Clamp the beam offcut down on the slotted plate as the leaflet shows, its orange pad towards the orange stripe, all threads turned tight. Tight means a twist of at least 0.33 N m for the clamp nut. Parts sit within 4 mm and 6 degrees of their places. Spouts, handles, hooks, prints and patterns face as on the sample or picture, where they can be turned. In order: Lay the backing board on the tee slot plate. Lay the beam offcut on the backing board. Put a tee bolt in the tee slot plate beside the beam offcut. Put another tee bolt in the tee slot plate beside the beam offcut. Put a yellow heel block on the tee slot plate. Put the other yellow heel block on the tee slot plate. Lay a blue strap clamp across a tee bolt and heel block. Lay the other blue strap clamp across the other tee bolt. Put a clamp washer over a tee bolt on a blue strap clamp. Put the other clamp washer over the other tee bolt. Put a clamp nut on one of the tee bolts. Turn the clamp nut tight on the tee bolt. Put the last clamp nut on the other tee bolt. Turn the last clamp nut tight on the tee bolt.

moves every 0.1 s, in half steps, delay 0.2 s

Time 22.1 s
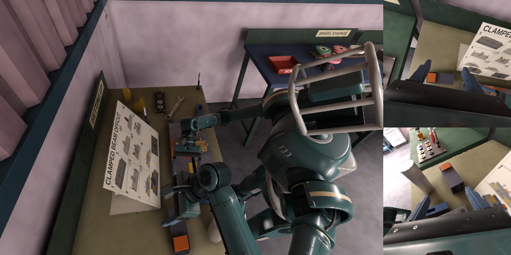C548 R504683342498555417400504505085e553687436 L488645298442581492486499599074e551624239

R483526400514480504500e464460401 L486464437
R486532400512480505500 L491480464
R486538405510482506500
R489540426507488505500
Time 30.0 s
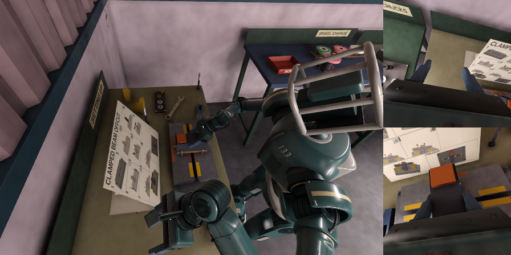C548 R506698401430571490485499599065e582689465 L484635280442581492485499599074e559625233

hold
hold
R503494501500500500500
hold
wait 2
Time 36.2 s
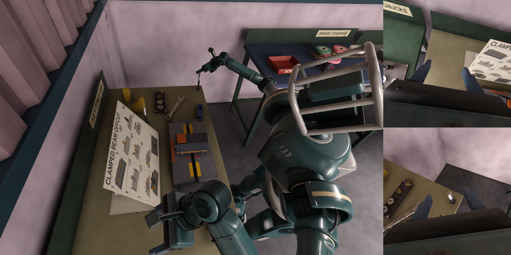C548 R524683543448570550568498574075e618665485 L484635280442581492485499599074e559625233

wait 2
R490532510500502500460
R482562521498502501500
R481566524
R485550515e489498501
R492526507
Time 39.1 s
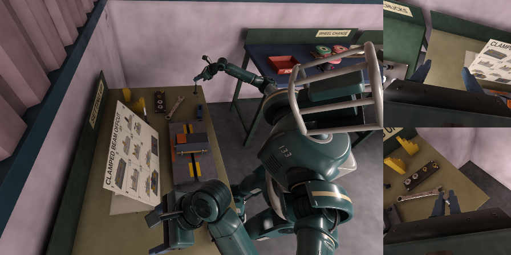C548 R513687519432570524531498595012e620667484 L484635280442581492485499599074e559625233

R481490417500464500500
R483488416500464500500
R483488416500464500500
R483490416500464500500
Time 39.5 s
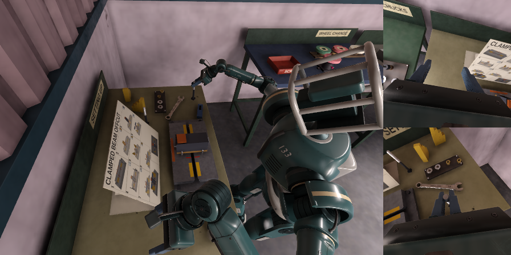C548 R509685501429570504504498600012e619667484 L484635280442581492485499599074e559625233

R484490417498462501500
R484488417498462501500
R483488416501464502500
R483488416501464502500
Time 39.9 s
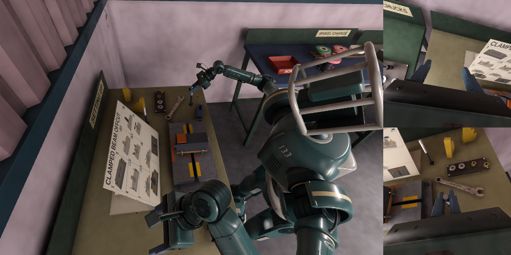C548 R506683485430570487480498598012e617664485 L484635280442581492485499599074e559625233

R484492417500464500500
R485500419499464503500
R484512422499466503500
R489530442498474501500
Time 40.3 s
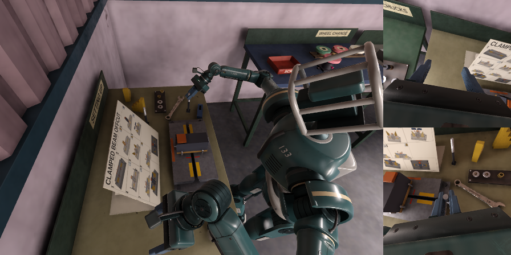C548 R502681467436570469455498589012e611658488 L484635280442581492485499599074e559625233

R492540468500484500500
R498530488
hold
R500500500
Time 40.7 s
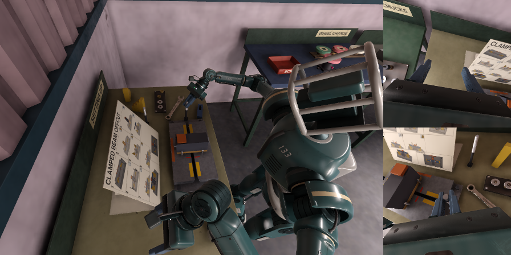C548 R500688454443569456438498578012e605664486 L484635280442581492485499599074e559625233

hold
R500500500
hold
R503502496
R502506495
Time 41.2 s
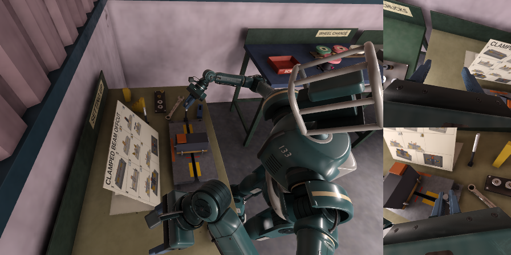C548 R499688454443569456438498578012e604665485 L484635280442581492485499599074e559625233

R502510495499500498500
R503510494
R504508495501502497500
R504508498
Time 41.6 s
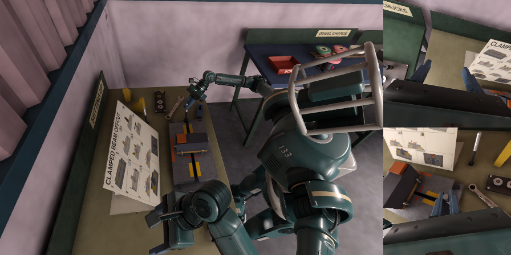C548 R500690453443569456438498578012e605665485 L484635280442581492485499599074e559625233

R502510499
R500510500
R500508500
R500504500
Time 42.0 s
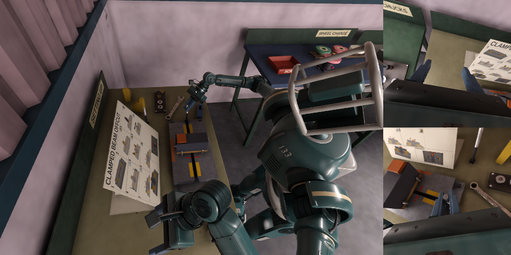C548 R500692452443570457438499579012e605665485 L484635280442581492485499599074e559625233

hold
R500500500
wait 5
R501500490500498500500
R501500481
R503500476
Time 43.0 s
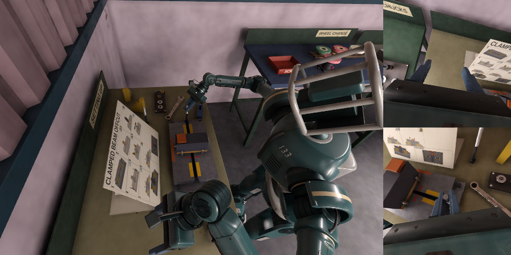C548 R500692452443570457438499579012e605666485 L484635280442581492485499599074e559625233

R503500476
R504500475
R506500469
R507500455
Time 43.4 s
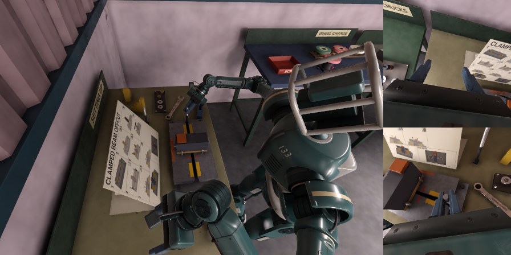C548 R501692448444570457438498578012e605666485 L484635280442581492485499599074e559625233

R509500438
R510502428
R513502424
R513502424499500498500
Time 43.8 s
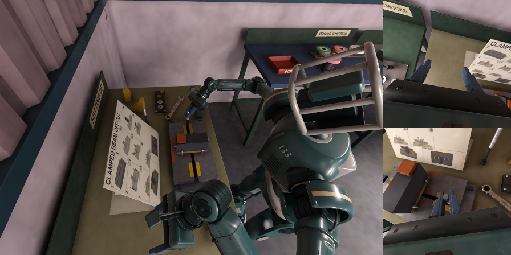C548 R502692438444570457438498578012e604667485 L484635280442581492485499599074e559625233

R510502428
R509502438
R508502452
R505502472
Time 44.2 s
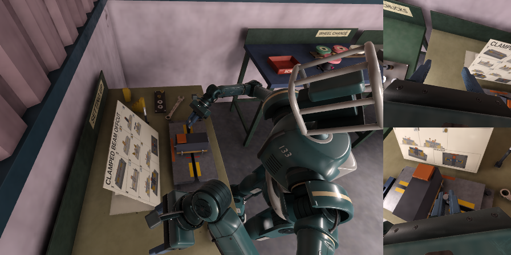C548 R505692424443570457438498578012e599672482 L484635280442581492485499599074e559625233

hold
hold
hold
R500502500500500500515
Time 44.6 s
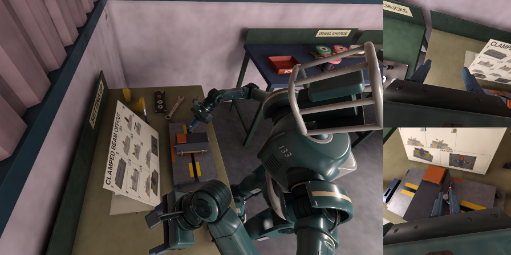C548 R506692415443570456438499578012e596675480 L484635280442581492485499599074e559625233

hold
hold
hold
hold
hold
